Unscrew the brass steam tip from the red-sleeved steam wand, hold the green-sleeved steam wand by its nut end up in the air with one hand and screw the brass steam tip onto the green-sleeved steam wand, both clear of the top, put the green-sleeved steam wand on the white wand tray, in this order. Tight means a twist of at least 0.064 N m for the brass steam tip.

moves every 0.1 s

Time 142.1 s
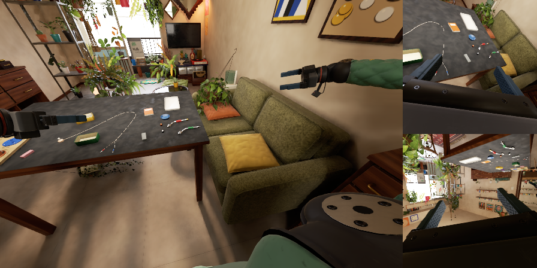C539 R596553418415530543462521410110e681518275 L393561347534544583594481472110e324622225

R500498499 L500499499
R499496498 L500497499
R499491498e500494504 L499491499e501493502
R499483499e500486505 L499484498e501486501
R500476499e500480505 L499477498e501480502
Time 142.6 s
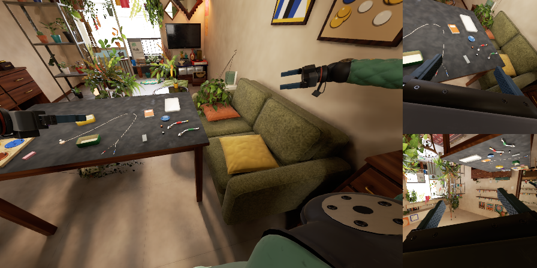C539 R596552418415530543462521410110e681519275 L393560347534545583594481472110e324623225

R500472498e499478504 L500473498e500477505
R500472498e499478504 L500473499e500476505
R499475499e500480504 L500476499e500478503
R499477499e500480505 L499477499e501479502
R500477499e500479504 L499477498e501479502
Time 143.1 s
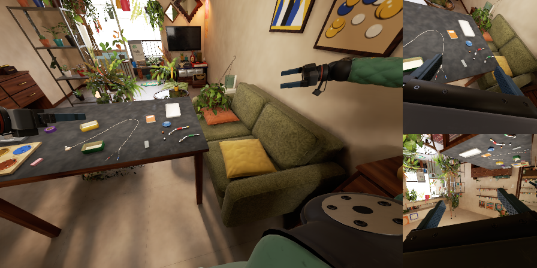C539 R596551418415530543462521410110e681519275 L393559347534545583594481472110e323623226

R500477498e500480504 L499477498e501480502
R499475498e500480504 L500476499e501479503
R499476498e500479505 L500477499e501479502
R500479499e500480505 L499480498e501480500
R500483499e500482506 L499484498e502483497
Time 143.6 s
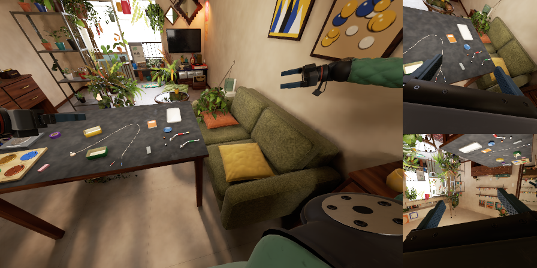C539 R596552418415530543462521410110e680519275 L393560347534545583594481472110e323623226

R499490498e500490505 L499491499
hold
hold
hold
L500498498
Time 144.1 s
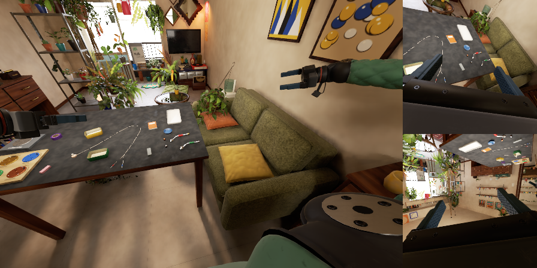C539 R596553418415530543462521410110e681518275 L393561347534545583594481472110e324622225

R499498498500500500460 L500498498500500500460
R490501497501498499460 L506504506500502501460
R477506496503496498460 L515512517499506503460
R465511496504495498460 L523520527497509505460
R458513495504494498460 L527523533496510506465
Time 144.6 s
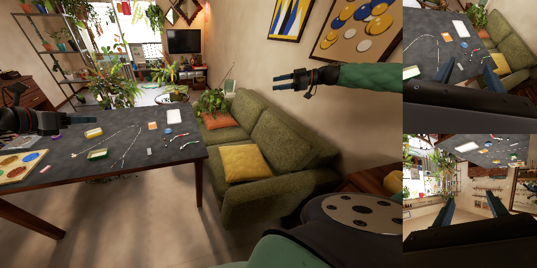C539 R585557417413531539468526409055e681521279 L400567356539549578592485463051e326624233

R453513493504493497462 L529525535497511506500
R454513493505493497500 L528524533497511506500
R453513491505492497500 L529524533497511507500
R454513492505492497500 L530525534497511507500
R453514492505493497500 L530525535497511507500
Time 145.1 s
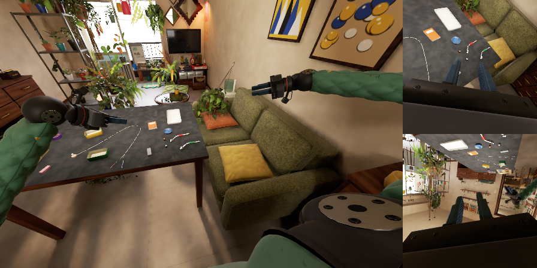C539 R560565414410533529483535408028e680528292 L417581375547559566584493446036e334626254

R454514493505493497500 L528525534497511506500
R453514492505492497500 L529525534496511506500
R454514493505493497500 L528525534496511506500
R454514493505493497500 L528524534497511507500e525499540
R453514492505493497500 L528525534497511507500e527499540
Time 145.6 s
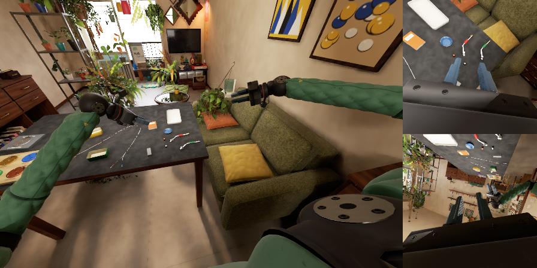C539 R535574411409536520497543410028e676542309 L432596393552569551571498430036e345625274

R454514493505493497500 L529524534497511506500
R454514493505493497500 L529524534497511506500
R454514493504492497500 L528524534497511507500
R454513493504493497500 L527525534497511507500
R456513492505493497500 L528525534497512507500
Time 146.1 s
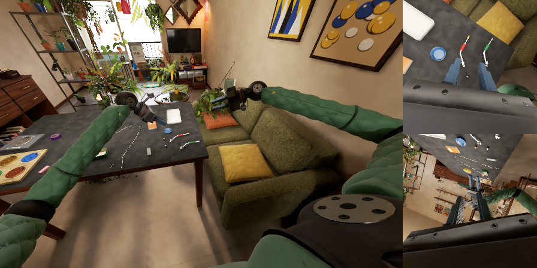C539 R511582408409540511512550414028e665571328 L448610412552578535555501416036e358621292

R460512493505494498500 L527525533496512507500
R466510494504495498500 L524523529496512508500
R472508495503496498500 L520522524497512508500e534488532
R482504496502497499500 L517525520498510506500
L515530518498507504500
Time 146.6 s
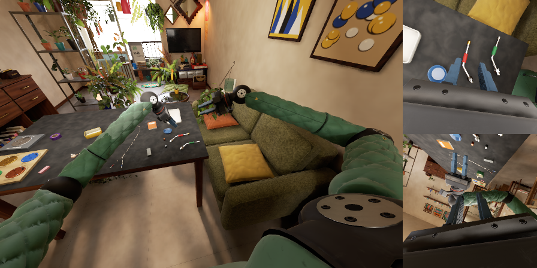C539 R497588406410542506520554418028e654586339 L460625426548586519536501407036e374615308

R499498498 L510532512498506503500
L504529504499506503500
L500519500499504503500
L499507499
R499498498 L500499499
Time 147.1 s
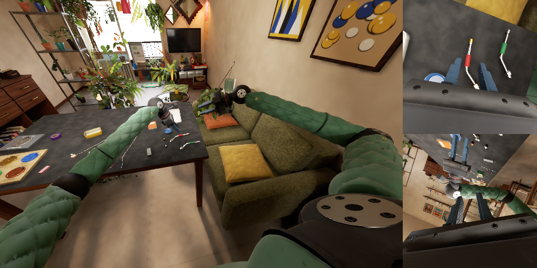C539 R497587406410542506520554418028e654586339 L461636429545588513529500404036e380615312

hold
hold
hold
hold
R499497498 L499496498
L499496497
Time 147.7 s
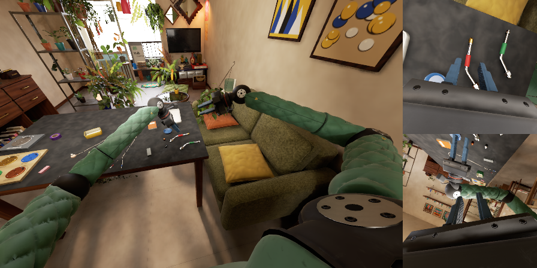C539 R497587406409542506520554418028e653586339 L461635428545588514529500404036e379615312

hold
hold
hold
L501506500501499500500
L503514501501498500500
L504519502500497500500
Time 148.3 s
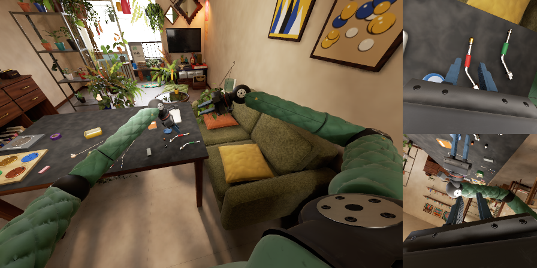C539 R497587406409542506520554418028e653586340 L462638429545588515531500405036e380617311

L504518502500497500500
L504518501
L503516501e512510501
L502512501
L502509500
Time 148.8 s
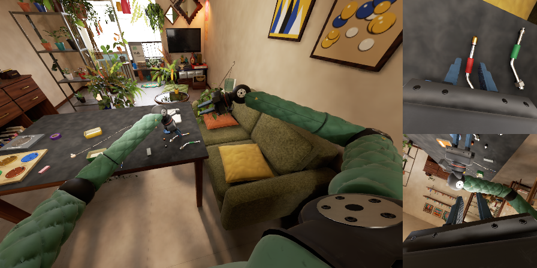C539 R497587406409542506520554418028e653586340 L464648430545588516533500406036e383621310

L501503499
hold
hold
hold
L499498499500500500464
hold
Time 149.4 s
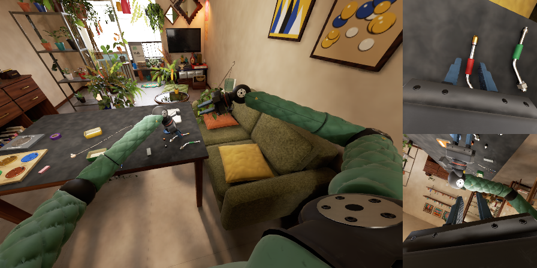C539 R497587406409542506520554418028e653586340 L464649430544588516533500406032e383622310

hold
hold
hold
hold
R500498498490504500500 L500491499500501498500
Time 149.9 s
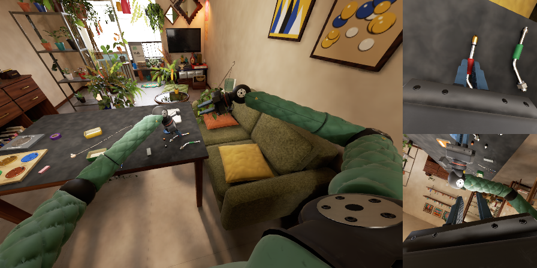C539 R497587406410542506519553418028e653586340 L464649430545588516533500406012e383621310

R500498498472513501500 L501477498500502497500
R499498499459519502500 L499463495501505494500
R499498499455521503500 L497454490501508491500
R499499498455521503500 L493453484500511488500
R498499498456521502500 L491457478499512487500
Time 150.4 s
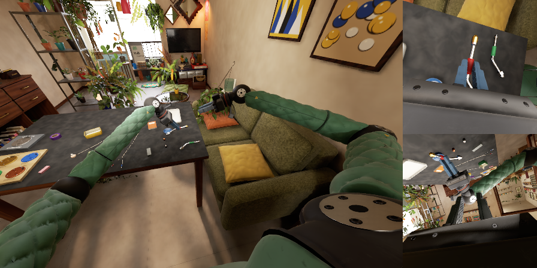C539 R496587405409542506485482403028e654582340 L463629425559580509520497402012e379618310

R494501499455521502500 L488459472500513486500e494505493
R489503500455521503500 L485459468500513486500e492507490
R482507500456521502500 L487462470500512487500e495506493
R474510500455521502500 L490467475500512487500
R469512500454522503500 L497473480499510489500
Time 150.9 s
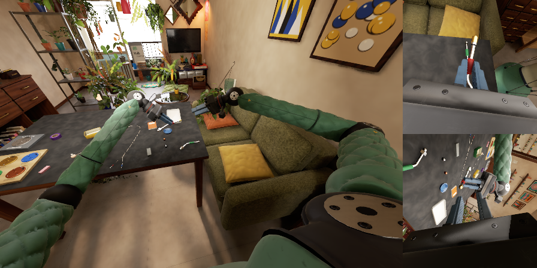C539 R488591406410542505459418459028e650583345 L457610412576564495497495400012e374621305

R468514501454522503500 L506477484499508492500
R475510500454521502500 L509482489500505495500
R486504499455521502500 L505490494
R494501498465517502500
R498498498484508501500
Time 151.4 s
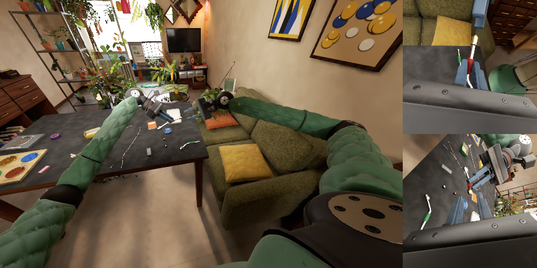C539 R479596407409542506463415538028e643585351 L459605408580560490491495401012e375622305

hold
hold
R499499499500500500500
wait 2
R500498498
hold
L500499499
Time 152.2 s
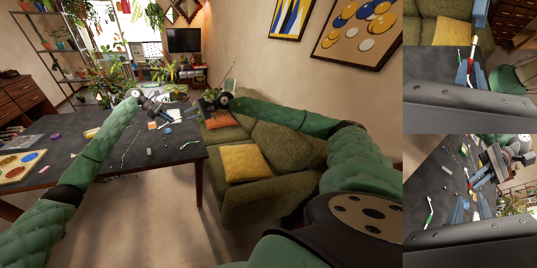C539 R479596407410542506463416539028e643585352 L459605408580560490491495401012e375622305

hold
hold
R492501500500500499500 L500498498
R486505500500500498500e485505512
R482507500
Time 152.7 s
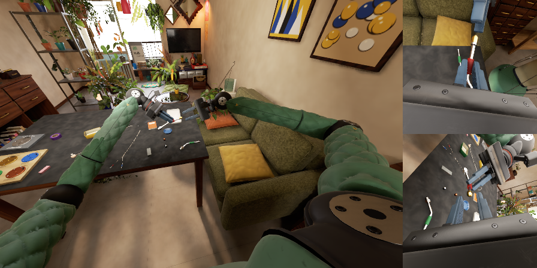C539 R476597407410543506462416539028e640585354 L459605408580560490491495401012e375622305

R484506500 L499498499
R487505500
R489503499
hold
L500498499
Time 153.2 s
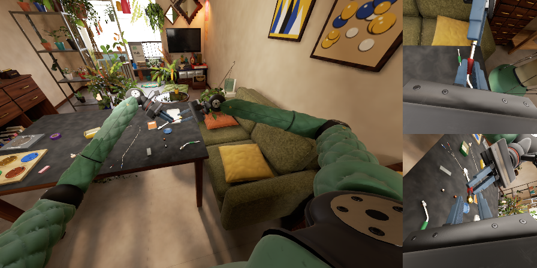C539 R470600408410544506462416539028e635588357 L460605408580560490491495401012e375622305

hold
hold
R499498499500500500472
hold
hold
hold
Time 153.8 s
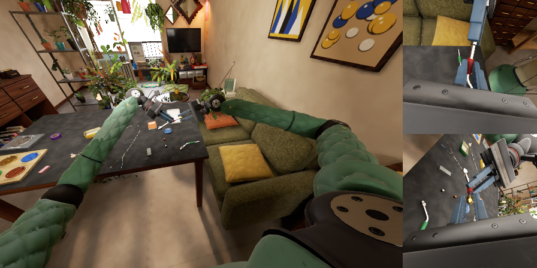C539 R470600408410544505462416539012e635588357 L460605408580560490491495401012e375621305

hold
hold
R499499498504499499500
R499499498521490498500
R500498498540480498500
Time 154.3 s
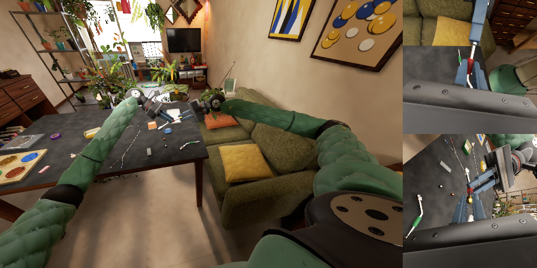C539 R470600408410544506457411518012e635588357 L460605408580560490491495401012e375622305

R500498499549476497500
R499498499551475497500
R499498499551475497500 L499498498499501500500
R499498498551475498500e496507501
R500498498551476498500
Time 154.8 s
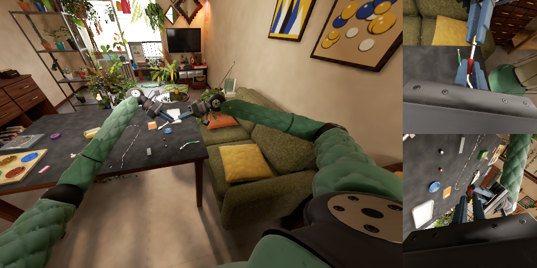C539 R470600408410544506467443425012e635591357 L460605408580560489491494401012e375621305

R500498499552475497500
R500498499552475497500
R499498499551475497500
R499499499552475497500
R500498499551475497500
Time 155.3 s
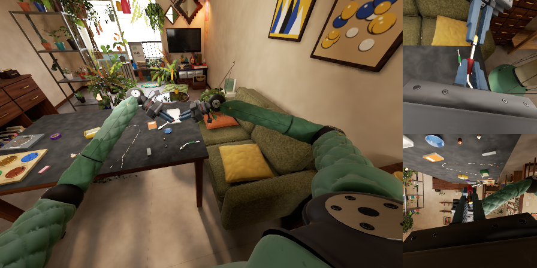C539 R470600408410544506510533406012e634594356 L460605408580560489491494401012e375621305

R500498498551475497500
R500498498550475497500e495507501
R499498499551475497500
R499498499552475497500
R499499498552475497500
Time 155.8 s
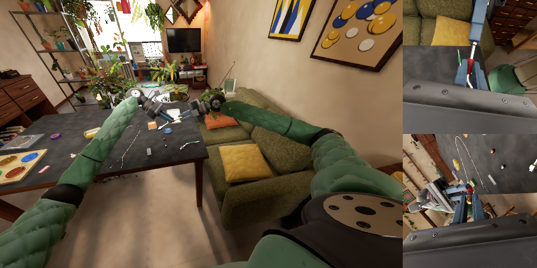C539 R470600408410544506542589482012e633597355 L460605408580560489491494401012e375621305

R500498499551475497500
R500498499551475497500
R500498499548477497500e495505502
R500498498531485498500
R500498499511494499500
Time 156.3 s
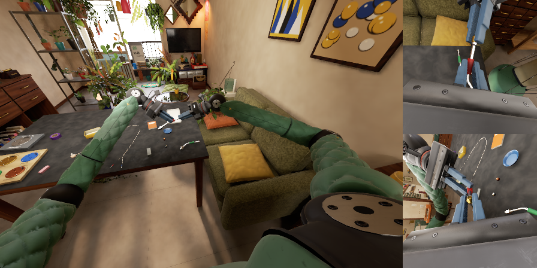C539 R470599408410544506538571560012e633599355 L460604408580559489491494401012e375621305

hold
hold
R499498498500500500512
hold
hold
R500499499
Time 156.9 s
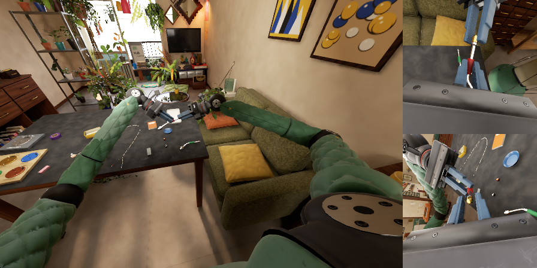C539 R470599408410544506538570560024e633599355 L460604408580560489490494401012e375621305

R500499499497502500500
R500498498479510501500
R499498498460519502500
R499498499451524503500
R499498499450525503500
